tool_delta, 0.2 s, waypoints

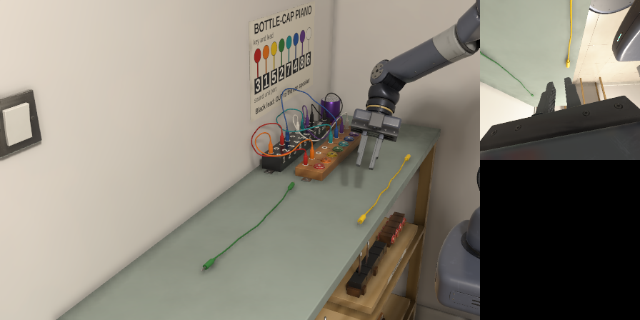R 285 535 1209, -31 78 -55, 93 15 -32, 20. Base. Camera 1467, -1 40 92, 100 2 0

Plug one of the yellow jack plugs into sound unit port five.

R500512534501489514500 B500500500
